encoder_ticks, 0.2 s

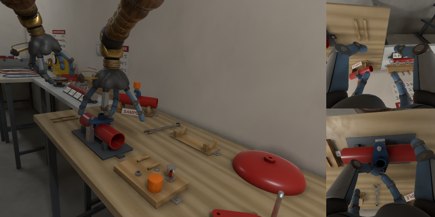R joints 18 55 -108 80 56 -70 33, 571 42 980, 0 0 -100, 75 66 0, 10, tips 0 -14 162, 116 0 177, 0 16 163, -121 0 174. L joints -63 49 127 123 -16 -75 -120, 500 406 1086, 39 15 -91, -70 69 -19, 110, tips 0 65 179, 64 0 179, 0 -65 179, -65 0 178. Torso joints 720. Base. Camera 199 -593 1238, 69 67 -29, 71 -69 9
2250,2676,814,2963,2686,1256,2427,10,0,-14,162,116,0,177,0,16,163,-121,0,174,1332,2603,3493,3452,1866,1194,678,110,0,65,179,64,0,179,0,-65,179,-65,0,178,720,0,0,2048

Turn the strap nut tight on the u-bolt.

2249,2678,811,2962,2690,1259,2410,10,0,-15,162,118,0,176,0,17,163,-125,0,172,1332,2603,3493,3452,1866,1194,678,110,0,64,179,65,0,179,0,-65,179,-65,0,179,720,0,0,2048
